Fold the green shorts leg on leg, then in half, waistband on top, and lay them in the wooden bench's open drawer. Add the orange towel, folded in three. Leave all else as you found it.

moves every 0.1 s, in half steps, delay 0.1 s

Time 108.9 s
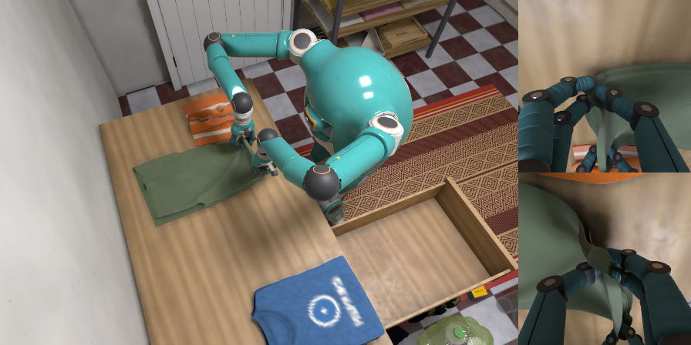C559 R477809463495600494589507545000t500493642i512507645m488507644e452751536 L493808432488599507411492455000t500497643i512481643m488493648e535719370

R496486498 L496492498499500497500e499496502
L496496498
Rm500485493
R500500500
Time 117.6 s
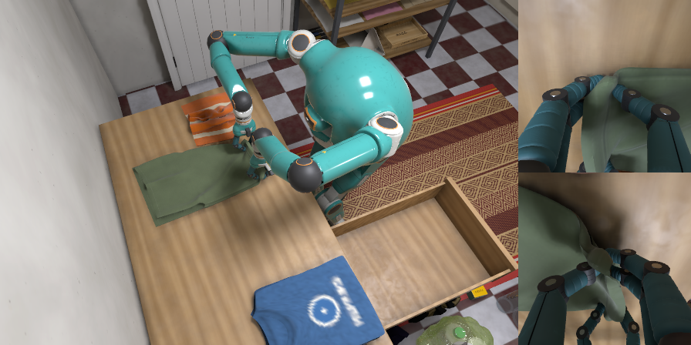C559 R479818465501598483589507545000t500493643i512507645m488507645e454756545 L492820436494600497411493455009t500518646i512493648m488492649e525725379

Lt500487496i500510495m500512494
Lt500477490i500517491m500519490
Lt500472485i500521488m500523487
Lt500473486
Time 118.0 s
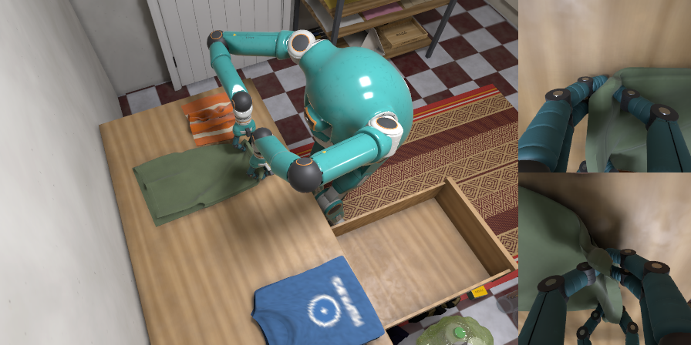C559 R479818465501598483589507545000t500493643i512507645m488507645e454756545 L492820435494600497411493455003t500516645i512497646m488496647e525725379

Li500519489
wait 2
R497492501 L501490498
R496482498502500501500 L499478497502500501500
R493470497506500501500 L493464497505500503500
R489460495506502501500 L489454495506500501500e520476485
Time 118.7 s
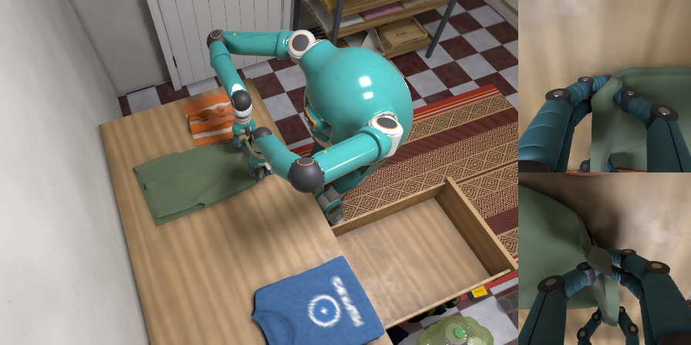C559 R479816465501599483589507545000t500493643i512507645m488507645e454755545 L492818435494600498411493455002t500516645i512497646m488496647e526723378

R484456492504502500500 L486450492506500501500e522472486
R480458491504500500500 L483450490506500501500e520478485
R476458489504500500500e498484490 L479452488504500500500e518482489
R475460488505500498500e497476488 L477456487503500499500e516486494
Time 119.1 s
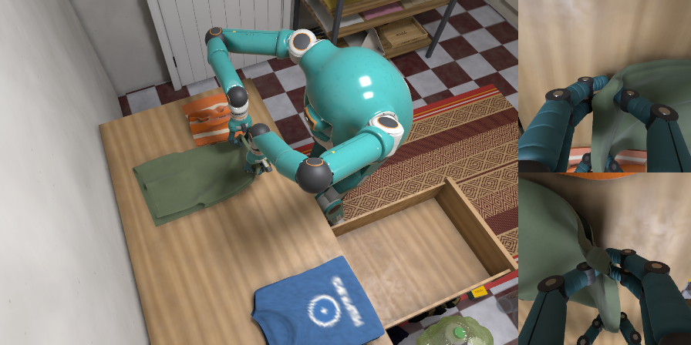C559 R475807463500599487589505545000t500493643i512507645m488507645e453749542 L489807434492600503411494455002t500516645i512497646m488496647e531718375

R471462487 L472460485503500499500e509492495
R465462484503500499500 L466462482503500497500e505494498
R464466482 L464464483
R462466482501500498500 L463468481501500498500
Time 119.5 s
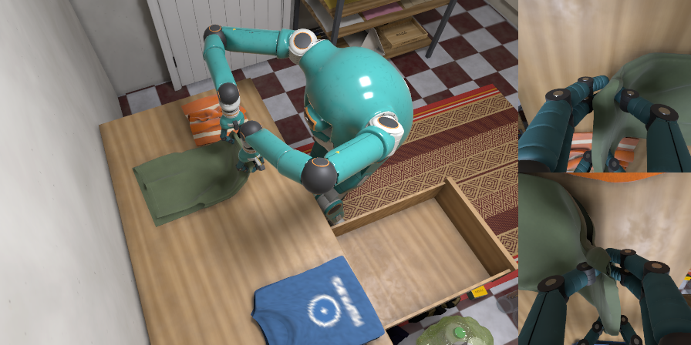C559 R469798460502599490589503545000t500493643i512507645m488507645e453745539 L483798430494600505411497455002t500516645i512497646m488496647e533716374

R462466482501500498500 L463468481
R463468481503500499500 L463470481503500499500
R463470481 L461470480
R462470482 L463472481
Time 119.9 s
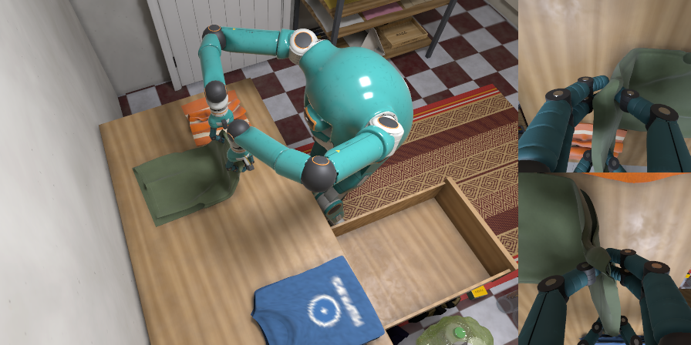C559 R460791456503600491589501545000t500493643i512507645m488507645e452742535 L475791426495600506411499455002t500516645i512497646m488496647e533716375

R471476487501500498500 L469476486500500500500
R480482491 L478484490
R489492495 L490492493
R496498498 L497498497500500500500
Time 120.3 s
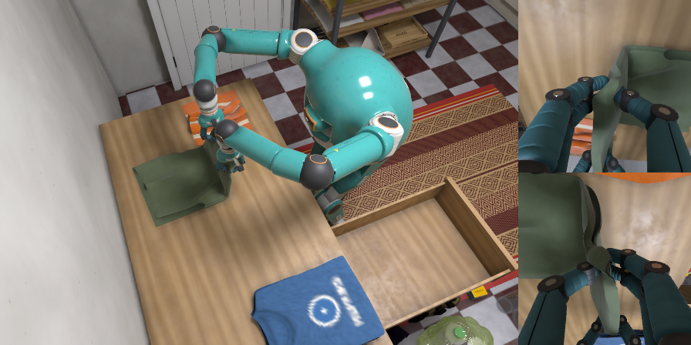C559 R454785453504600492589500545000t500493643i512507645m488507645e452740531 L468786423496600507411499455002t500516645i512497646m488496647e531716376

hold
hold
hold
L500500500 B501500500
B509499500
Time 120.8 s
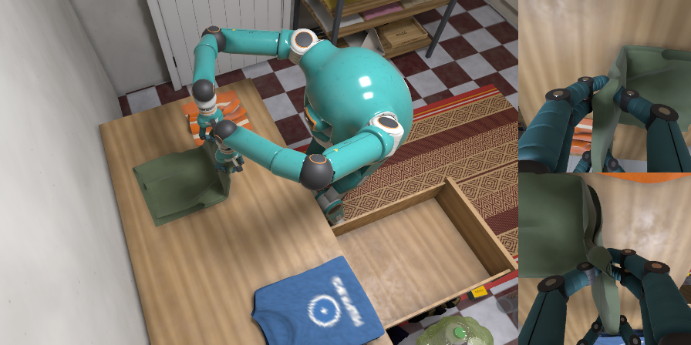C559 R453785453504600492589500545000t500493643i512507645m488507645e452740531 L468785423496600507411500455002t500516645i512497646m488496647e531716376

B523499500
B538499501
B549499501
B554499501
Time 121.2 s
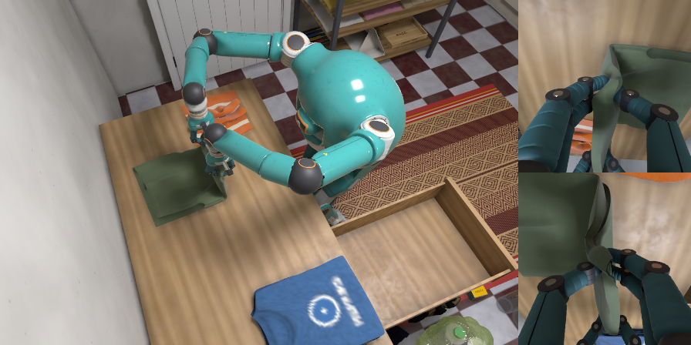C559 R443785447504600492589500545000t500493643i512507645m488507645e444740527 L457785417496600507411499455002t500516645i512497646m488496647e523716372

B552498501
B545498501
B533499500
B518500500
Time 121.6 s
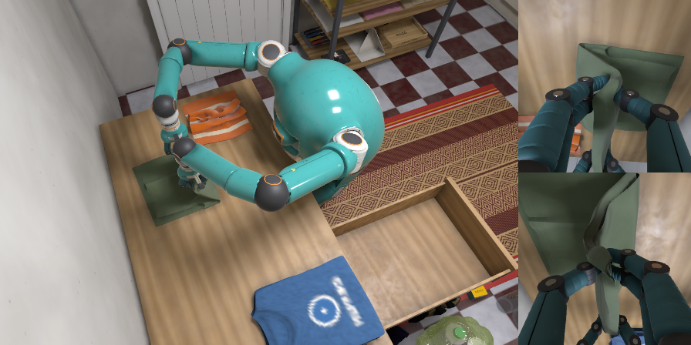C559 R423785437504600492589500545000t500493643i512507645m488507645e423740516 L437786407496600507411500454002t500516645i512497646m488496647e503716362

hold
hold
hold
hold
